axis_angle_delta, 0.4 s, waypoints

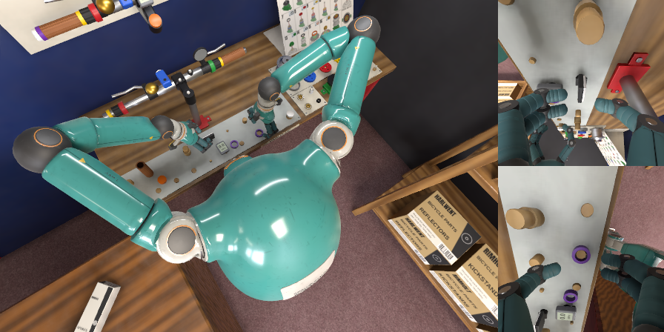R 312 -189 44, -1 7 -100, -98 -18 0, 54, tips 0 -36 134, 12 35 135, -12 35 135. L 388 21 60, 5 -51 -86, 100 2 5, 35, tips 0 27 130, 12 -25 130, -12 -25 131. Base. Camera -67 134 932, 28 -21 -94, -54 -84 3

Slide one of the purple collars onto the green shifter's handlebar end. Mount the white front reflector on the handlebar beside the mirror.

right position: -0.1 0.4 -3.7; rotation: -0.01 0.96 0.29 0.1; gripper: 2.8; thumb: 0.0 1.3 -0.4; index: 0.0 -1.4 -0.5; middle: 0.0 -1.4 -0.5
left position: 0.0 -1.8 -2.9; rotation: 0.74 -0.23 0.63 0.3; gripper: 2.1; thumb: 0.0 -0.6 0.0; index: 0.0 0.9 0.0; middle: 0.0 0.9 0.0
base: 0.0 0.0 0.0
